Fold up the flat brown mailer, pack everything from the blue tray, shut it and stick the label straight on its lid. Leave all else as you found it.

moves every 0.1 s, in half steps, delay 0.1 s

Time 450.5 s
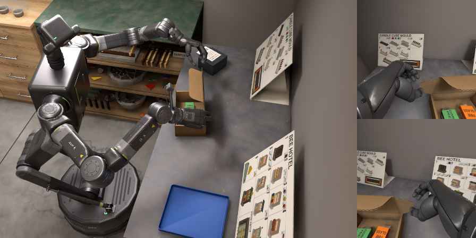C549 R516762485529578555595483474027t515526624i524568625m506568626r490540565l478539560e422755415 L516762571527578444404517476027t515474624i521432625m504432625r488431622l472429609e431772639

L498498500
hold
R498498502
R497498504 L498498498
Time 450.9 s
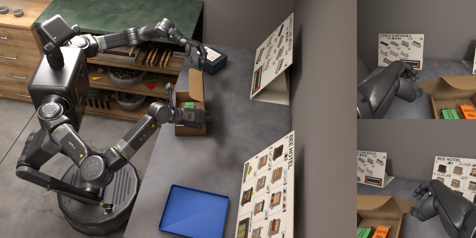C549 R516762485529578555595483474027t515526624i524568625m506568626r490540565l478539560e422755415 L516762571528578444404517476028t515475624i521432625m504432626r488431622l472429609e431772639

hold
L498498500
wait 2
R505508507500500502500i500499500m500499499 L503508494499500504500t500499500m500501500r500503500l500503500
R512516514499500506500t500506499i499496499m500496498l500500499 L510518488499498506500t500493499i500504499m500503499
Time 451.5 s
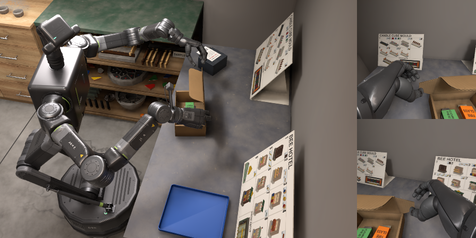C549 R516762485529578555595483474027t515526624i524568625m506568626r490540565l478539560e422755415 L516762571528578444404517476028t515475624i521432625m504432626r488431622l472429609e431772638

R515522519501500508500t500501501i500498500m500498500l501500500 L513522482499498508500t500498500i500502500m500502500r500502500l500502500
R515522519501500508500t500504500i500498500m500498500 L513522482501496508500t500495499i500503499m500502499r500501500
R512526521t501512497i499494499m500494499r500501498l500500498 L510526479t501489497i500506499m500504499
R508526522500500502500t500502500i500499500m500499500r500500501l500501500 L508528479t500499500i501500500m500501500
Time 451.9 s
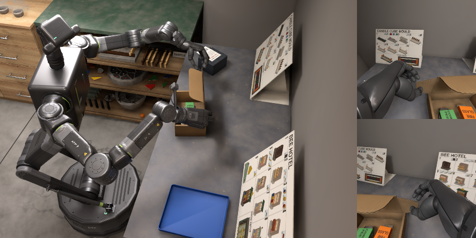C549 R519767489524580555596489474021t515529624i524565625m506565625r490540565l479539560e427756419 L519767567524580445404511474020t515470624i521435625m504435625r488434622l472432609e434773634

R503518515t500497501i500501501m500501501r500500501l500500501 L503518486t500495499i500502500m500502500
Ri501503501l500500501 L499504496t499507502i500497501m500498501
hold
Rt500503500i500496500m500497500 Lt500503502i500500501m500502501r500503500l500503500
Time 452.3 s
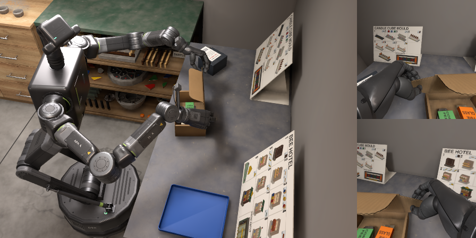C549 R520771492524580555596489474020t515530624i524565626m506565625r490540566l479539560e428757421 L520770565524580445404511474014t515466623i521437625m504436625r488434622l472432609e435774633

Rt500506500i500494500m500494500 Lt500497501i500504500m500505500r500505500l500505500
Ri500494500 Lr500505500l500505500
Rt500505500i500494500m500494500 Lt500494500i500505500m500506500r500505500l500505500
Rt500505500i500494500m500494500 Lt500494500i500504500m500505500r500505500l500505500
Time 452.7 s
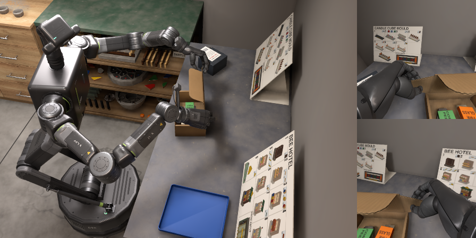C549 R520771492524580555596489474011t515533625i524560626m506560626r490540566l478539560e428757420 L520771565524580445404511474013t515467625i521439625m504439625r488438622l472436609e434774633

Rt500505500i500494500m500494500 Lt500495500i500504500m500505500r500505500l500505500
Rt500505500i500494500m500494500 Lt500495500i500505500m500506500r500505500l500505500
Rt500501499i500498499m500498499 Lt500494499i500505500m500501499r500506500l500505500
Rt501513495i498494497m499494496r500500499l501500499 Lt500499499i500505500m500500499r500501500l501505500
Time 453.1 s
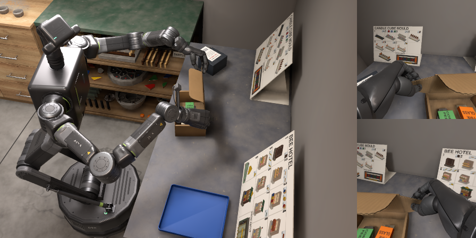C549 R520771492524580555596489474002t515537625i524553626m506555626r490540566l478539560e428757420 L520771565524580445404511474004t515462625i521443625m504444626r488444622l472442609e434774633

Rt503524489i497489494m499488493r500500497l501500497 Lt500492497i500502499m500504498r500502499l501506500
Rt504532484i497488493m499486491 Lt502480492i500507496m501508497r501504498
Ri497488493m499486492r500500497 Lt503471487i499512494m501510496
R496496499500502500500t504531485i495486493m498485492r500500497l501500498e498492498 L496498501500498502500t503469486i499513494m501510496r501504498l500501500
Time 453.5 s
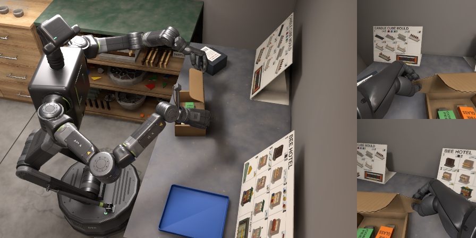C549 R520771492524580555596489474000t515539624i524550625m506553625r490540564l479539557e428757420 L520771565524580445404511474000t515461624i521447625m504445626r487445622l473449609e434774633

R488496500502514500500t504530486l501501498 L490498500498484502500t504468484i499515493m500511495r500504498
R481498503504530501500r500500497l500500498 L482498499496470499500t503469485
R477500504504538499500t505530485r500500497l500500498 L478500498496462499500m501512494
R479500506504538499500 L478500496496462499500
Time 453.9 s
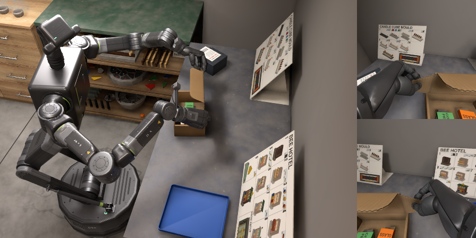C549 R519771492529579554593490464000t514539624i519550625m509552624r490540561l479540555e427757420 L519771565529579447407510464000t516459624i525448624m503445626r487447621l473449609e435775632

R478500508504538501500i501486493r500501498l500501498 L479500492496464501500
R478502510504536501500 L479500490494466501500e515500476
R479500514504532501500 L480498486496468499500
R479500516504528501500t507532484r500501498l500501498 L479498484496472499500
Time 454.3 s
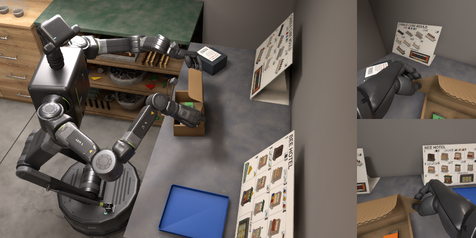C549 R515771493545577545578491438000t514539624i518550625m508551624r490540558l479540553e431757424 L515771564544578455422509438000t516459624i526449624m506445626r487446621l473450609e437776627

R480502519502522500500 L479498480496480499500t504469484i493514493m499513494r501505498
R482502523502516500500 L480500478498486502500
R483500527r499502499 L484498475
R485500528e511494516 L486500475500498500500
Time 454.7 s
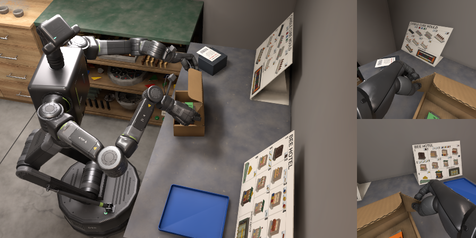C549 R512771495551576539568492427000t514539624i518551625m508551624r491541556l478541551e434758428 L512771561550577460431508428000t515458624i519447625m503446626r487448621l473450609e439777623

R488500530 L489500474
R490502531 L491502474m502508496
R493502527500498502500 L496500477
R498502522t504525489i502485493m498490495 L497500481t502477490i503516494m501505498
